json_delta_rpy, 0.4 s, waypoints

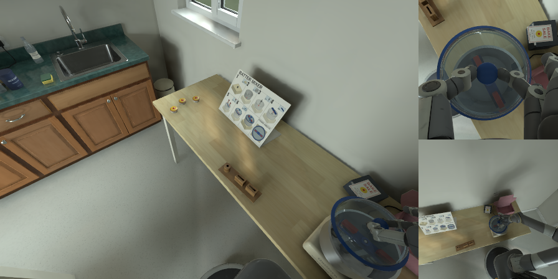R 473 -20 322, 31 40 -86, 82 -57 3, 29, tips 0 -29 175, 30 94 176, 0 23 176, -30 95 177. Base. Head 48 51. Camera -9 213 909, 42 47 -78, 74 -67 0

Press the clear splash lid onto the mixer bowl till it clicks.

{"arm": {"position": {"x": 0.2, "y": -21.2, "z": -13.9}, "rotation": {"roll": -0.3, "pitch": 0.3, "yaw": -0.1}, "grip": 0.09, "thumb": {"thumb_x": 0.0, "thumb_y": 37.1, "thumb_z": -17.0}, "index": {"index_x": 0.0, "index_y": 0.6, "index_z": -0.4}, "middle": {"middle_x": 0.0, "middle_y": -52.9, "middle_z": -33.0}, "ring": {"ring_x": 0.0, "ring_y": 0.5, "ring_z": -0.7}}, "base": {"forward": 0.1, "left": 0.0, "turn_left": 0.0}}
